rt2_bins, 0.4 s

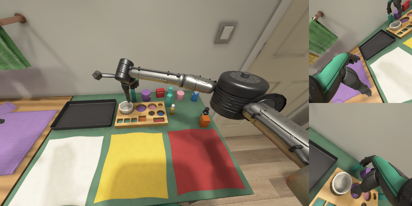R 619 81 903, 5 1 -100, 100 1 5, 82, tips 15 -1 126, 23 96 126, 6 96 125, -10 40 65, -21 39 58. L 330 432 1010, -1 1 -100, -100 0 1, 96, tips 15 12 123, 21 -106 124, 4 -106 125, -13 -107 122, -28 -104 102. Base. Head -5 36. Camera 149 -7 1282, 71 -7 -70, -9 -100 1

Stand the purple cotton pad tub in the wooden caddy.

0 157 96 128 126 128 126 43 129 131 129 129 128 128 128 126 128 129 128 128 128 129 128 128 128 128 128 128 128 0 128 128 128 128 128 128 128 128 128 128 128 128 128 128 128 128 128 128 128 128
